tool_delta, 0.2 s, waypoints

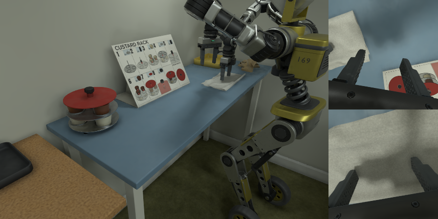R 370 436 1267, 0 100 0, 60 0 80, 90. L 224 302 1106, 0 100 0, -93 0 -37, 59. Base. Camera 463, 0 46 89, 100 0 0

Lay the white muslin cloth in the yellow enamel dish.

R501501502 B500500500
